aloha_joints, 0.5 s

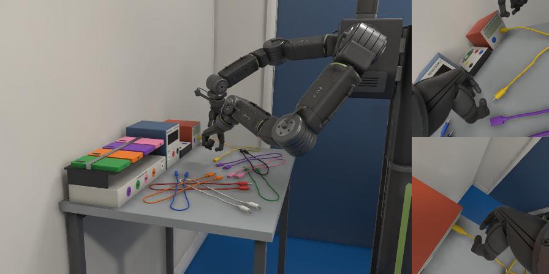R joints 86 23 -116 68 83 -73 149, 602 -171 886, 15 36 -92, -10 -92 -37, 6, tips 14 26 90, 15 53 92, 5 36 60, -8 34 52, -18 34 47. L joints 30 26 -49 101 19 -68 34, 528 70 866, 2 -1 -100, -95 31 -2, 6, tips 15 -26 91, 15 -53 92, 5 -37 62, -8 -34 55, -18 -33 50. Torso joints 784. Base. Camera 175 1391 1255, 27 -93 -24, -96 -28 1
[0.530, 0.448, -0.853, 1.758, 0.336, -1.191, 0.586, 0.08, 0.015, -0.026, 0.091, 0.015, -0.053, 0.092, 0.005, -0.037, 0.062, -0.008, -0.034, 0.055, -0.018, -0.033, 0.050, 1.504, 0.398, -2.019, 1.188, 1.443, -1.267, 2.603, 0.08, 0.014, 0.026, 0.090, 0.015, 0.053, 0.092, 0.005, 0.036, 0.060, -0.008, 0.034, 0.052, -0.018, 0.034, 0.047, 0.784, 0.000, 0.000, 0.000]

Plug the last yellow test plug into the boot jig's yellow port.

[0.510, 0.383, -0.869, 1.711, 0.224, -1.201, 0.670, 0.07, 0.015, -0.026, 0.091, 0.014, -0.053, 0.091, 0.005, -0.036, 0.062, -0.008, -0.034, 0.056, -0.017, -0.033, 0.050, 1.608, 0.440, -2.086, 1.320, 1.503, -1.273, 2.652, 0.08, 0.014, 0.026, 0.090, 0.014, 0.053, 0.092, 0.005, 0.036, 0.061, -0.008, 0.034, 0.056, -0.018, 0.034, 0.049, 0.785, 0.000, 0.000, 0.000]
